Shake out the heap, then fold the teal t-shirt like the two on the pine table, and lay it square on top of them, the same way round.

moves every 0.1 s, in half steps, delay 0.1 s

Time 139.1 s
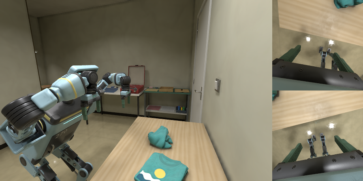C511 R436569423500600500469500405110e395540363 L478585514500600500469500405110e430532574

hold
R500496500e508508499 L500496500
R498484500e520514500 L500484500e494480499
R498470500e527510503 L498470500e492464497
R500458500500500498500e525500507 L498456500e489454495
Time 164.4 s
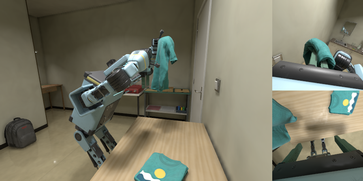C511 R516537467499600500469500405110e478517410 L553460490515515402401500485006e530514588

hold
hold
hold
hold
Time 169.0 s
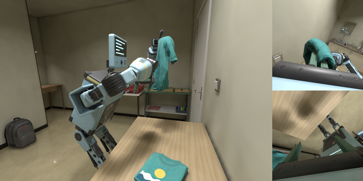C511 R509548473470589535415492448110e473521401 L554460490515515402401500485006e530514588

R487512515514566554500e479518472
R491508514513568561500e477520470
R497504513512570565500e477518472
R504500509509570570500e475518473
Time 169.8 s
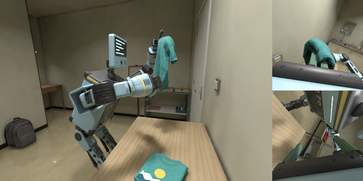C511 R510550477466541584454414523110e463529390 L554460490515515402401500485006e530514588

R539502483513558587500e470520476
R544506476515554587500e470518478
R548510469517550586500e471516480
R547514463521546584500e476518483
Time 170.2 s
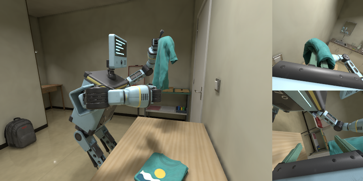C511 R519551473488515598526405518110e457533385 L554460490515515402401500485006e530514588

R546520459522542581500e474516483
R544524457521538577500
R541528456522536573500
R538528457523532565500
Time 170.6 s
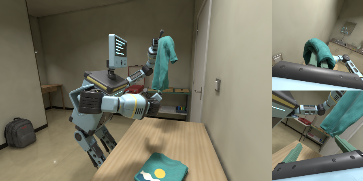C511 R529556464515500599577438488110e451537381 L554460490515515402401500485006e530514588

R532530458521528559500
R526530461520524551500e482508492
R521528465518520543500e487502495
R516524470516516535500
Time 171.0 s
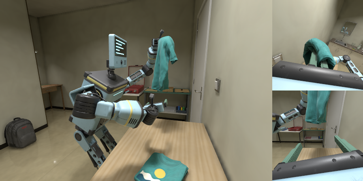C511 R535562455536495593591478464110e446540378 L554460490515515402401500485006e530514588

R513520477512512528500
R509514484509508521500
R504508491505506511500
hold
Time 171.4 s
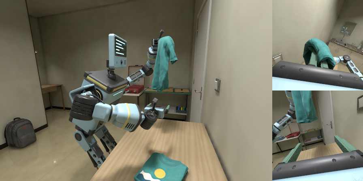C511 R538566450544495589590499455110e445541378 L554460490515515402401500485006e530514588

R500500500
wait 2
L500500500502500498500
L498500500503502495500
L498502502504504491500
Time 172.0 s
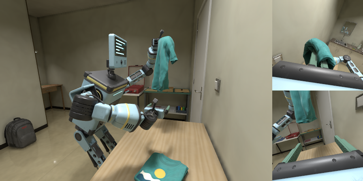C511 R538566450545495589589500455110e444541377 L554460490515515402401500485006e530514588

L499504504507506486500
L499504504511508483500
L497504505512510479500
L497506505513512475500
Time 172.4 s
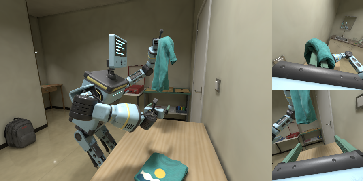C511 R538566450545495589589500455110e444541377 L553461491512520403401511490006e530513587

L499506506517514474500
L497506507517514474500
L497508507516514472500
L497508507516514472500
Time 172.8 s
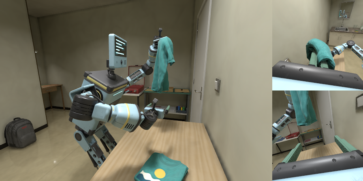C511 R538566450545495589589500455110e444541377 L553462493507529404405530502006e530511584

L499506506516514472500
L500506508516514472500
L497508507516514472500
L500508508516514472500
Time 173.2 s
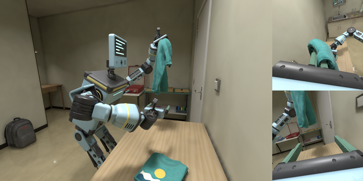C511 R538566450545495589589500455110e444541377 L553464494504539408414548517006e528508580

L500506508516514472500
L500506508517514474500
L499508506517514474500
L499508506516514472500
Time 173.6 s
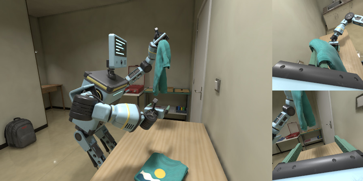C511 R538566450545495589589500455110e444541377 L552466496503550413428562532006e525504576

L502506508516514472500e481480490
L502506508516514472500e482480492
L500506508516514472500
L500506508516514472500
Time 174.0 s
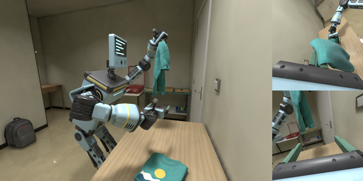C511 R538566450545495589589500455110e444541377 L553467497506559419447570547006e522500574

L502506508515514474500
L502506508515514474500
L502506508513512477500
L501504506512510481500
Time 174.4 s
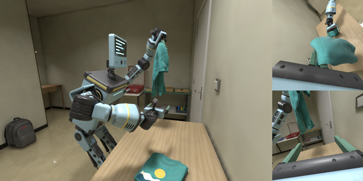C511 R538566450545495589589500455110e444541377 L553468499510566426467573560006e519497571

L501502504509508486500
L500502502506504490500
L500506502503502493500
L500534502
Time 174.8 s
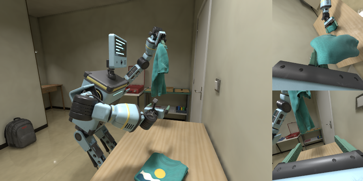C511 R538566450545495589589500455110e444541377 L553469500514570430479571567006e518496570

L500564502
L503580503500500500490e546560557
L500582502e536556553
L498580500
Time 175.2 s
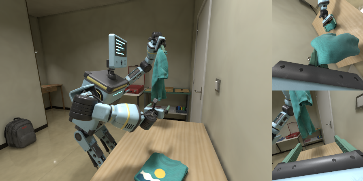C511 R538566450545495589589500455110e444541377 L553481500515570430480572567005e526505580

L498578498
L500556500
hold
L498478500
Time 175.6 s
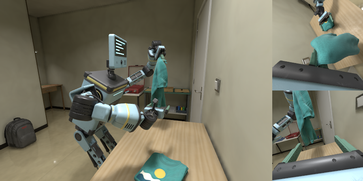C511 R538566450545495589589500455110e444541377 L553497500515570430480572567005e532517588

L498442498
L498422498
L500418500
L502418500e457434454
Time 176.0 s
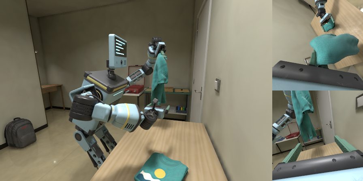C511 R538566450545495589589500455110e444541377 L553487500514570430480571567005e529510583

L502418500
L500434500
L498468498
L502508500500500500500
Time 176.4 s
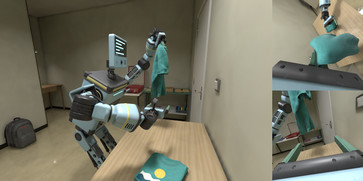C511 R538566450545495589589500455110e444541377 L553470500514570430480571567005e519497572

L504548501
L503574503
L500580502e544562558
L498580500
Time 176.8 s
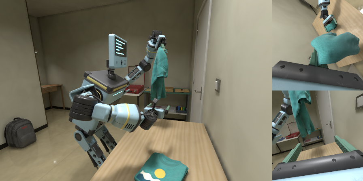C511 R538566450545495589589500455110e444541377 L553478500515570430480571567005e525504578

L496580501
L498574500
L500542500
L500504500
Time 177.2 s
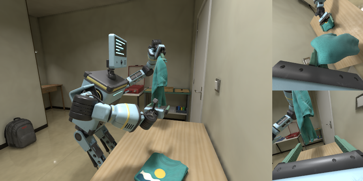C511 R538566450545495589589500455110e444541377 L553495500515570430480571567005e532516587

L498462500
L500432500
L500420500e469438460
L500418498e460434458
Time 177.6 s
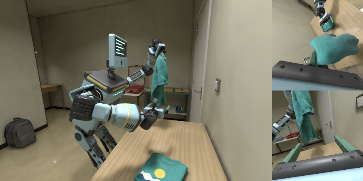C511 R538566450545495589589500455110e444541377 L553489501514570430480571567005e530512584

L500418500
L500422500
L500448500
L500482500
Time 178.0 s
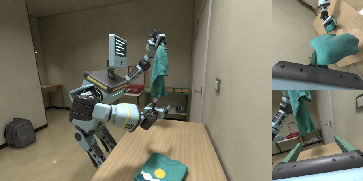C511 R538566450545495589589500455110e444541377 L553472501514570430480571568005e520498573

L504524501
L504560501
L502580502
L498582500e541560554
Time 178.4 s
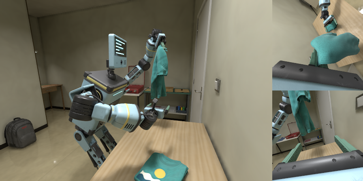C511 R538566450545495589589500455110e444541377 L553475500515570430480571567005e523501576

L496580501
L498580500
L500562500
L500530502
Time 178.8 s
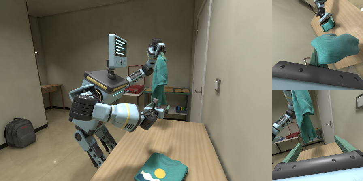C511 R538566450545495589589500455110e444541377 L553493500515570430480571567005e531514586

L498486500
L498448498
L500424498
L500418500e464436459
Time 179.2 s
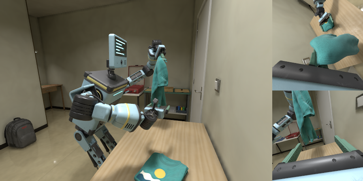C511 R538566450545495589589500455110e444541377 L553492501514570430480571567005e531514585

L500420500e457434456
L500418500e451434447
L500430500
L500460500
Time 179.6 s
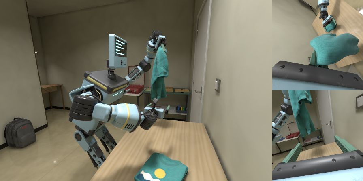C511 R538566450545495589589500455110e444541377 L553474501514570430480571567005e522500575

hold
hold
hold
hold
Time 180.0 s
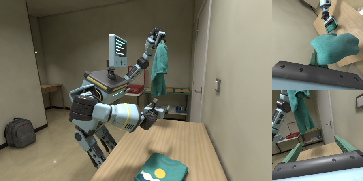C511 R538566450545495589589500455110e444541377 L553469501514570430480571567005e518496571

hold
hold
L500500500
hold
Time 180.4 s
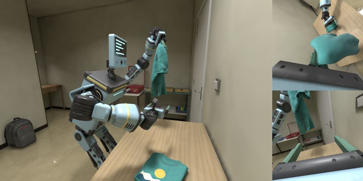C511 R538566450545495589589500455110e444541377 L553469501514570430480571567005e518496571

hold
hold
hold
hold
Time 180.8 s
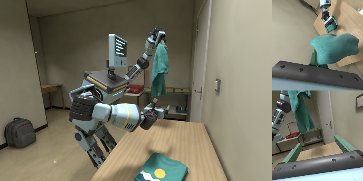C511 R538566450545495589589500455110e444541377 L553469500514570430480571567005e518496571

hold
hold
hold
hold
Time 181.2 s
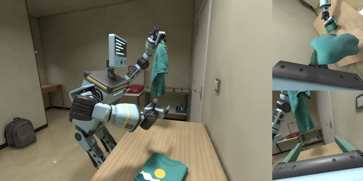C511 R538566450545495589589500455110e444541377 L553469500514570430480571567005e518496571

E499504
E497522
E494550
E492578
E490590
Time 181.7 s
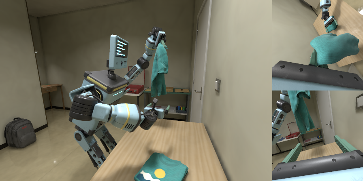C511 R538566450545495589589500455110e444541377 L553469500514570430480571567005e518496571

E491579
E494551
hold
hold
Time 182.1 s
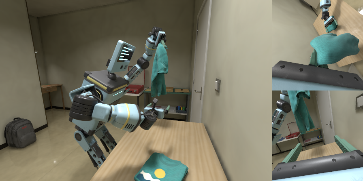C511 R538566450545495589589500455110e444541377 L553469500514570430480571567005e518496571

hold
hold
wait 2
R494502516504502499460
R489504536507504496500
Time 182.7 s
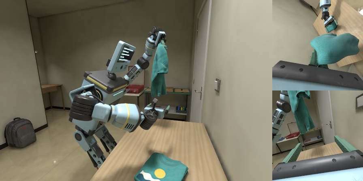C511 R538566450545495589589500455110e444541377 L553469500514570430480571567005e518496571

R484506563510506493500
R479508583512510490500
R474510592514512490500e518566503
R474510592516510489500e522572506
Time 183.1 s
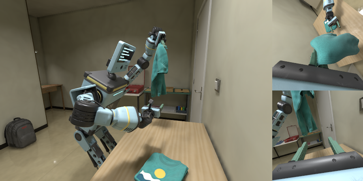C511 R534567463549486586587499450070e445549377 L553469500514570430480571567005e518496571

R474512594516510489500
R474512592516510489500
R472510593516510489500e537600535
R475510588514510490500e541588545
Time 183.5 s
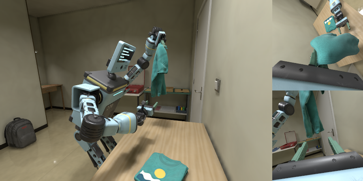C511 R529569483554473580583499444070e451568380 L553469500514570430480571567005e518496571

R480508570510510493500e536566540
R488506545507508496500
R493502521
R498502507501500498500
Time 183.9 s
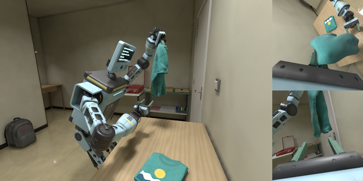C511 R524571498558463573579501438070e459583389 L553469501514570430480571567005e518496571

R500502500
hold
hold
hold
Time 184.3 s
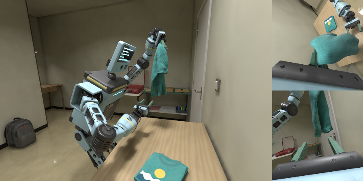C511 R524571499557462573579500438070e459584389 L553469500514570430480571567005e518496571

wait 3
R501498502500500500486
R510494512
R521486523
R530480535498500501500
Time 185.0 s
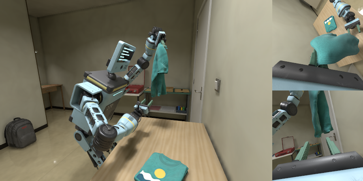C511 R525570501557462573579500438056e461584390 L553469500514570430480571567005e518496571

R539476543
R541474545
R539476545e552482537
R533480538
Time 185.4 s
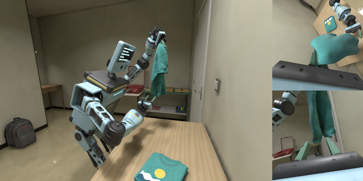C511 R534565510557462573579500438056e471583397 L553469501514570430480571567005e518496571

R525486528
R514492515
hold
hold
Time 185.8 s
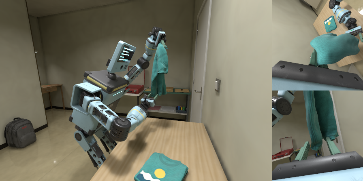C511 R538562515557463573579500438056e478580403 L553469501514570430480571567005e518496571

hold
hold
hold
hold
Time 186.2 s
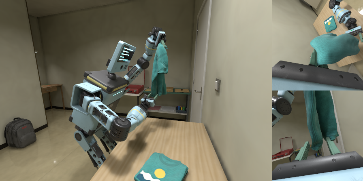C511 R538562515557463573579500438056e478580403 L553469501514570430480571567005e518496571

hold
hold
hold
hold
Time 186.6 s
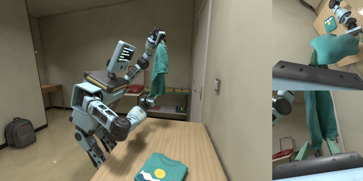C511 R538562515557463573579500438056e478580403 L553469500514570430480571567005e518496571

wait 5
R500500500500500500460
R500500500500500500460
R500500500500500500460
R500500500500500500463
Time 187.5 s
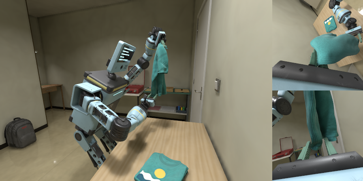C511 R538562515557463573579500438037e478580403 L553469500514570430480571567005e518496571

hold
hold
hold
hold
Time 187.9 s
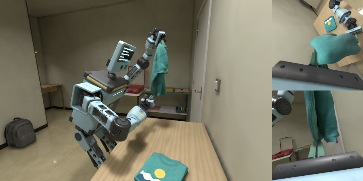C511 R538562515557463573579500438002e478580403 L553469500514570430480571567005e518496571

hold
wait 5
R499498498498500499500 L501500502
R499498496
R500496494497500497500 L502502506
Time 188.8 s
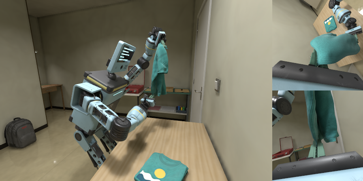C511 R538562515557463573579499438002e478580403 L553469501514570430480571567005e518496571

R501494489494498493500 L504504507
R502490485493498491500 L505506511
R501488481493498490500 L506508513
R500486477488498487500 L507508517
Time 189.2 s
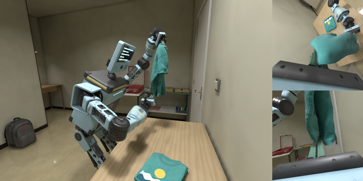C511 R538560512555463575579493439002e476578401 L554470502514570430480571567005e519497573

R501484475486498485500 L507510519
R500482471485496483500 L510512522
R502480468484496481500 L511514524
R502478464481496478500 L511516526
